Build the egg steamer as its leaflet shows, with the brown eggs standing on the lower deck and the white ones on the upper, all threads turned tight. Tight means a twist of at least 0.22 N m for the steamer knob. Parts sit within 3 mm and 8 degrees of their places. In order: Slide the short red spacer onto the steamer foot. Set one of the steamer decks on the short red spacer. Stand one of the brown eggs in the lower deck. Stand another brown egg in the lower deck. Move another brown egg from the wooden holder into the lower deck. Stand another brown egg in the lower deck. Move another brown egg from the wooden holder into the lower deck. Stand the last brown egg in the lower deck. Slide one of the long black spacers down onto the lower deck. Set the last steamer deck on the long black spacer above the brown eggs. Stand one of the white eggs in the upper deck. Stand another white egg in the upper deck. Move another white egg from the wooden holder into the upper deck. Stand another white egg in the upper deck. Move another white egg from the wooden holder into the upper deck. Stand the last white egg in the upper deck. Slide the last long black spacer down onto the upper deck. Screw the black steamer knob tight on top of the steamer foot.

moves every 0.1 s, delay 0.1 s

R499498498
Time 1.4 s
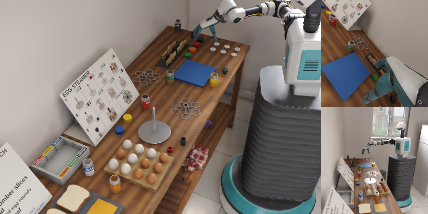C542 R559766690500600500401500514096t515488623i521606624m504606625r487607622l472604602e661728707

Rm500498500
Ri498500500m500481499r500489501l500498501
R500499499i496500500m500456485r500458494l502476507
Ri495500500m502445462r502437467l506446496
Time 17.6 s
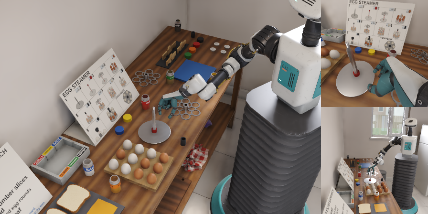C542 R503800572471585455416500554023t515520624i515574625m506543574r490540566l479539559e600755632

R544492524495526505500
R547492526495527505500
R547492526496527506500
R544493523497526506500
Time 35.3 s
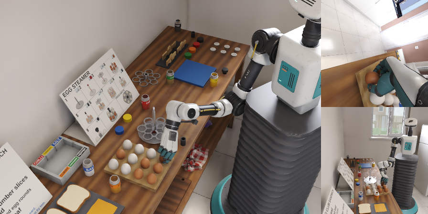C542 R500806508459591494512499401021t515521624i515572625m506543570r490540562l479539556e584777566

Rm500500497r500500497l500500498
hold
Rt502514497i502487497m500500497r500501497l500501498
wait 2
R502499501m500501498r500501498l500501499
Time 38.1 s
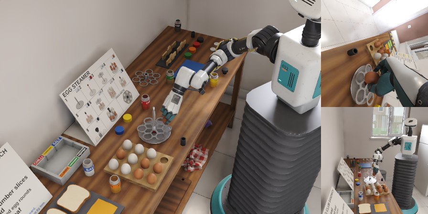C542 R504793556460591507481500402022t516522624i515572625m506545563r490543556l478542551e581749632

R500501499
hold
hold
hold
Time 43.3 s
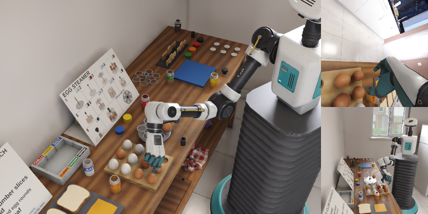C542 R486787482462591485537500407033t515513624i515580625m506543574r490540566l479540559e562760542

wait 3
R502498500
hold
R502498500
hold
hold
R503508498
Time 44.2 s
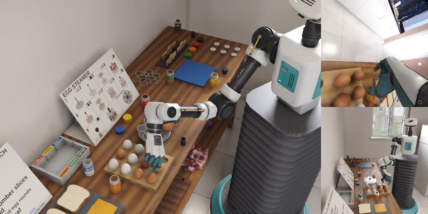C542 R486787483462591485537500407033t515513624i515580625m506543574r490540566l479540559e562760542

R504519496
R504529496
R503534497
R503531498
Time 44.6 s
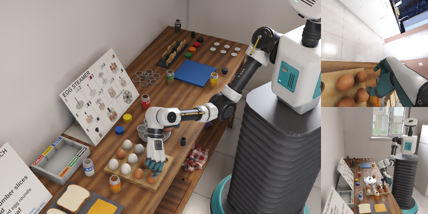C542 R487794481462591485537500407033t515513624i515580625m506543574r490540566l479540559e564761542

R502521499
R501512500
R501505500
hold
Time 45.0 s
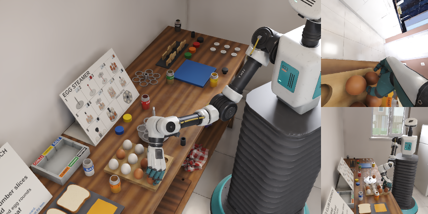C542 R487805481462591485537500407033t515513624i515580625m506543574r490540566l479540559e565763542

hold
Rt500505500i500495500
hold
Rt500505500i500495500
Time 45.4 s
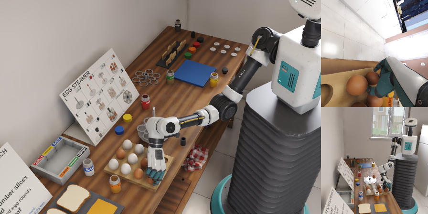C542 R487806481462591485537500407030t515515624i515578626m506543574r490540566l479540559e565763542

R501499500t500504500i500495500
Rt500504500i500495500
Rt500504500i500499500
R501498500t499502499i500497499
Rt500507498i501491498m500500498r500500499l500500499
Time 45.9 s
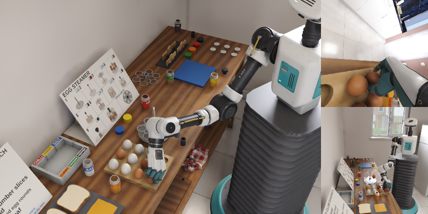C542 R487806481462591485537500407024t516520625i515574626m506543574r490540566l479540559e565763542

Rt501512498i502485497m500500497r500500497l500500497
Rt501513498i502485497m500500497
Rt501513498m500500497r500500497
Rt501514497i501486497m500500497r500500497l501501498
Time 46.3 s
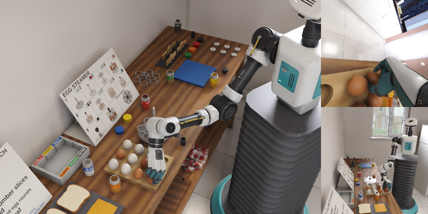C542 R487806481462591485537500407022t515521624i516572625m507543571r490540563l479540556e565763542

Rm500500497l501501498
Rm500500497r500500497l500501498
hold
R501496500m500500497r500501497l500500498
R501486500
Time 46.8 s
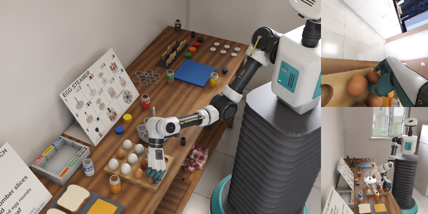C542 R487806481462591485537500407022t515521624i515572625m507543567r491540559l479541554e565763542

R502475501m500500497l500501498
R503466505m500501498r499501499
R504460513
R505457528500501500500
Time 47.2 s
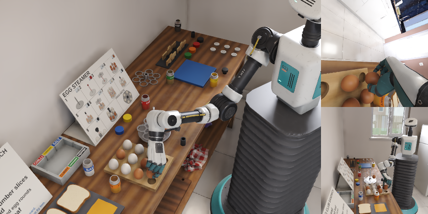C542 R487795483462591485537500407022t516521624i515572625m507544563r490541557l478542552e565763543

R507459543500502499500m500501499r500501499l500500499
R509467554500502499500
R510477561500503500500
R510488564500503500500
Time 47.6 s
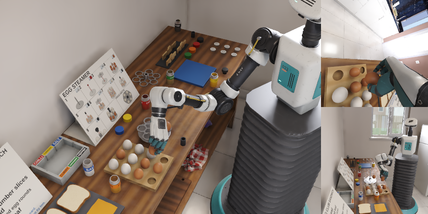C542 R490779502461591486534500406023t516521624i515572625m507545562r490542556l478542551e563766556

R511497564500503499500
R511508561500503499500
R510516555500502499500
R508521542500502499500
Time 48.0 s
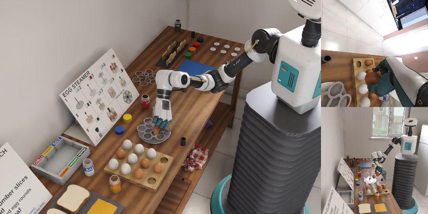C542 R494781530461591488530500405023t516521624i515572625m507545562r490542556l478542551e564766593

R506522531
R504520520
R502517512
R502513505
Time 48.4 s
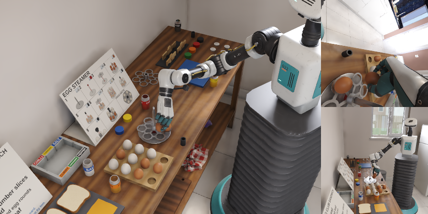C542 R496790542461591488528500404023t516521624i515572625m507545562r490542556l478542551e569758614

R501509502
R501506500
R501502499
R501500499
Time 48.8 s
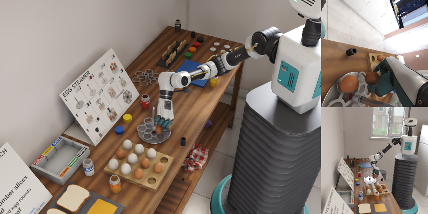C542 R496795543461592488528500404023t516521624i515572625m507545562r490542556l478542551e571759615

hold
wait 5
R500498499
hold
hold
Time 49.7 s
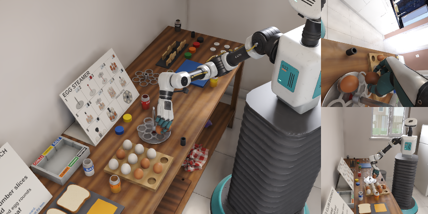C542 R496795543461592488528500404023t516521624i515572625m507545562r490542556l478542551e571759614

hold
R502506499502501502500
R503514498504501504500
R503515498503500503500
R502512499502500502500
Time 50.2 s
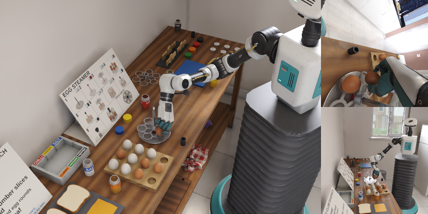C542 R496798543459591491527503404023t516521624i515572625m507545562r490542556l478542551e573762612

R501509500
R501506500t500510498i501489498r500501500
R500502499t500503500i501496500
R501500499t500499500i500501500r500499500
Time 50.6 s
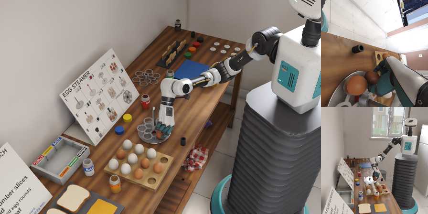C542 R497803543457590493527505404023t515521624i515572625m507545562r490542556l478542551e575765609

Rt500497500i500503500r500499500
Rt500496500i500505500
Rt500495500i500506500m500499505r500499504l500499504
Ri500504500m500498507l500499503
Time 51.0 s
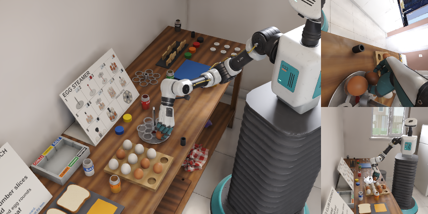C542 R497803543457590493527505404029t515517624i515576625m507545562r490542556l478542551e575765609

Rt500498500m500499508r500499507l501498505
Rm500500506l500500503
Rm500500505r500500504l500501503
Rl500500502
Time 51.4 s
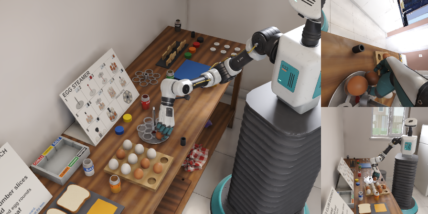C542 R497803543457590493527505404032t515514624i515579625m507544571r490540563l478540556e575765609

Rr500500502
hold
R501497499l500500501
R501488499
R500478499
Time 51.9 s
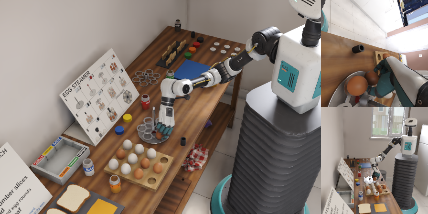C542 R497801543457590493527505404032t515514624i515579625m507543574r490540566l478540558e575764610

R500473497l501499501
R500472493
R500475480500501499500
R498480465499502499500t500499500i500501500
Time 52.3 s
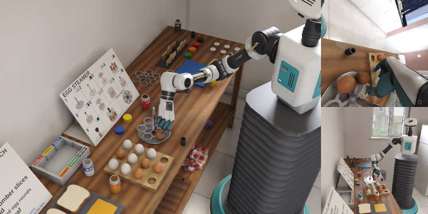C542 R496792541457590493527505404032t515514624i515579625m507543574r490540566l479539559e572762611

R496485451498503499500
R496487444499504499500
R497489443499504499500
R497491448499504499500
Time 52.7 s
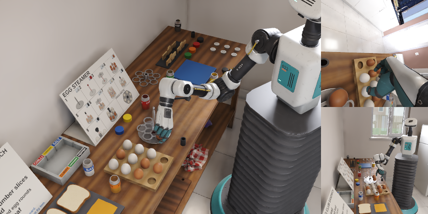C542 R494785516459591493522502402033t515513624i515580625m507543574r490540566l479539559e570772574

R498494458499503500500
R499497467499502500500
R499499474499502500500
R499500480
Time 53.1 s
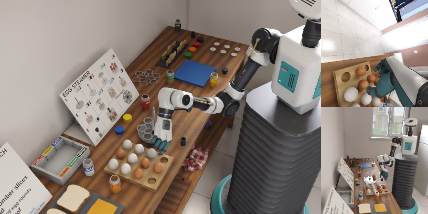C542 R493784502460591493519501402033t515513624i515580625m507543574r490540566l479539559e571771558

R500502487
R501503492500501500500
R501502496
R501501499
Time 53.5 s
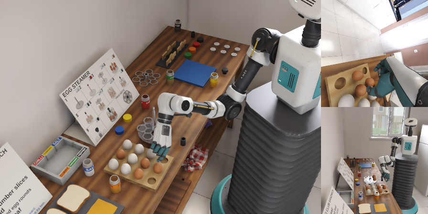C542 R493786497460591493517500401033t515513624i515580625m507543574r490540566l479539559e572770551

hold
hold
hold
R502508497
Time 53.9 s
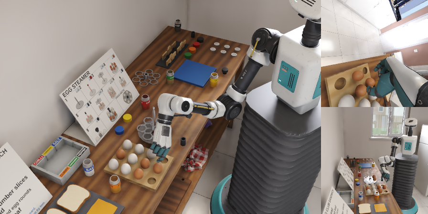C542 R493787497460591493517500401033t515513624i515580625m507543574r490540566l479539559e573770551

R502519495
R503530495
R502535496
R502531498
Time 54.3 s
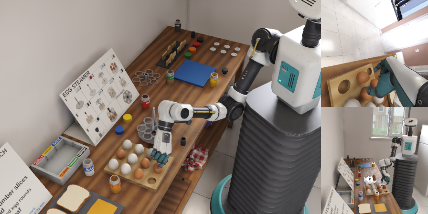C542 R493797495460591494517500401033t515513624i515580625m507543574r490540566l479539559e575771551

R502522500
R501512500
R501504500
R501501500
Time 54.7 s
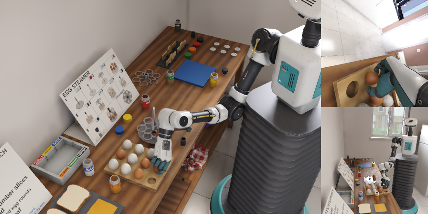C542 R493806495460591493517500401033t515513624i515580625m507543574r490540566l479539559e577772552

hold
hold
Rt500505500i500495500
hold
Rt500505500i500495500
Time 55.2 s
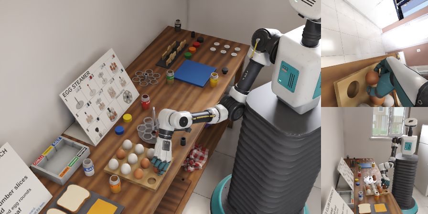C542 R493806495460591493517500401032t515514624i515579625m507543574r490540566l479539559e577772552

Rt500504500i500495500
Rt500504500i500495500
Rt500504500i501500500
Rt500504500
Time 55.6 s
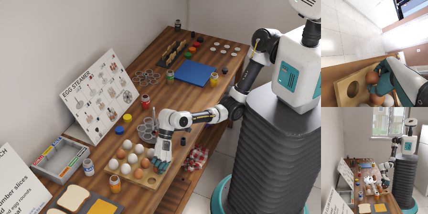C542 R493806495460591493517500401024t515520624i515574626m507543574r490540566l479539559e577772552

Rt500502499i501495499
Rt500507498i500489498m500500498r500500498l500500499
Rt501511498i501484497m500500497r500500497l500500497
Rt501513498i502484497m500500497l501500497
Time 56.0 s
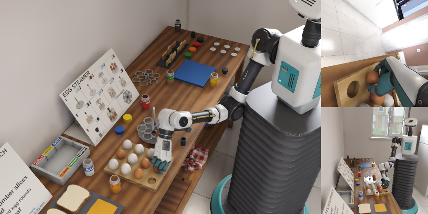C542 R493806495460591493517500401022t515521624i515574625m507543574r490540566l479539559e577772552

Ri502485497m500500497r500500497
Rm500500497r500500497l501501498
Rt501513497m500500497l500500498
Rm500500497r500500497l500500498
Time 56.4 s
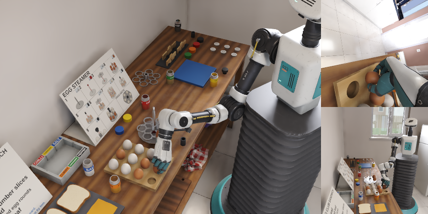C542 R493806495460591493517500401021t515522624i515573625m507543568r490540561l479540555e577772552

R501497500m500500497l500500498
R502487500m500500497r500501497l500501498
R501476501
R500466503499502500500m500501498l500501498
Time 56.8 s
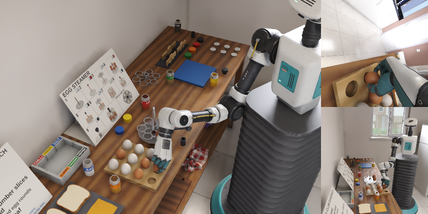C542 R493802495460591493517500401021t515522624i515572625m507543565r491541558l479540553e577772552

R498459510499506500500m500501498r499501498
R495456522500513500500
R492457534501520500500
R490466542500525500500r500502499l500501500
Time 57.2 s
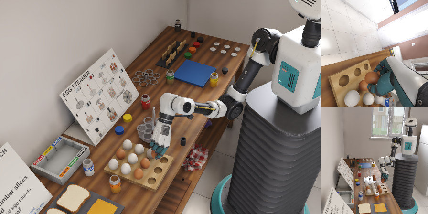C542 R491786502459591499503500400022t515522624i515572625m507544563r490542556l478541551e575772554

R488476545500527500500
R488488545500527500500
R488498544501526500500
R489509542501525500500
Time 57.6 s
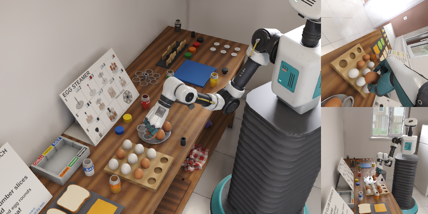C542 R486778523462591514463499407022t515522624i515572625m507544563r490543556l478542551e573773564

R490517538500523500500
R493522531500519500500
R495523524501514501500
R497520515501509501500
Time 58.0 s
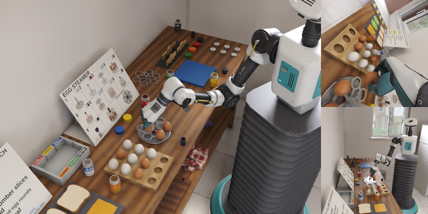C542 R482786539469592525436500423022t515522624i515572625m507544563r490543556l478542551e575774575

R499516508501505500500
R500512503500503500500
R501508501
R501504500
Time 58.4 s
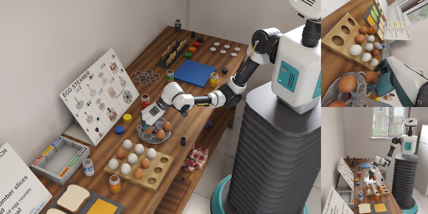C542 R481794542471592528430500428022t515522624i515572625m507544563r490543556l478542551e578775577

hold
R501499499
hold
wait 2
R502506499502500500500
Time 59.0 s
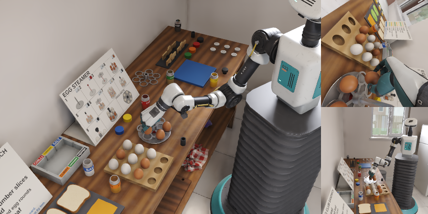C542 R481795542471592528430500428022t515522624i515572625m507544563r490543556l478542551e578775577

R502514498504500500500
R502515498
R501512499502500500500
R501509500
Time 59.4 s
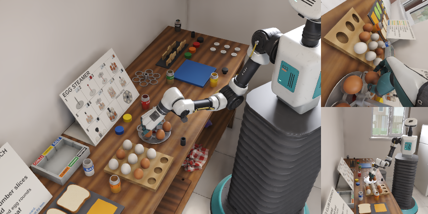C542 R481800542471591531430502428022t515522624i515572625m507544563r490543556l478542551e580776575

R501506500t501510498i501490498
Rt500503500i500496500
Rt500499500i500501500
Rt500497500i500503500
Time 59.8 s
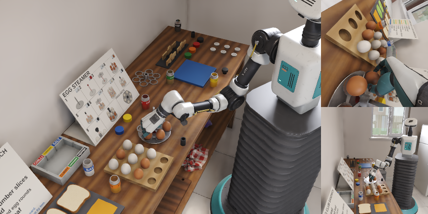C542 R481803542471590532430503428022t515521624i515573625m507544563r490543556l478542551e581776574

Rt500495500i500505500
Rt500494500i500506500m500499505r500498504l501498502
Rt500496500i500504500m500500506l500499503
Rm500501507r500498507l501498506
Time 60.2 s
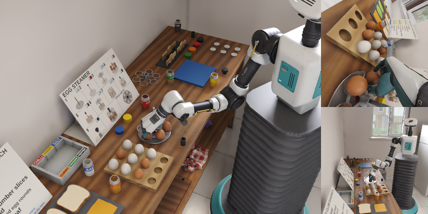C542 R481803542471590532430503428031t515515624i515579625m507544566r490542558l478541552e581776574

Rm500500506r500500504l500500504
Rm500499505r500500504l500500502
Rl500500502
Rr500500502
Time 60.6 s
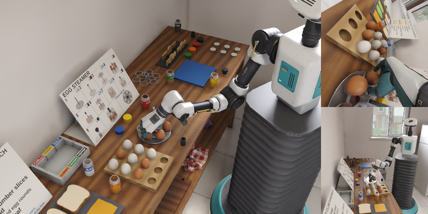C542 R481803542471590532430503428032t515514624i515579625m507544573r490541563l478540557e581776574

Rr500500502
R501497500l500500501
R501487500r500499501
R501476499
R501471496499501499500l501499501
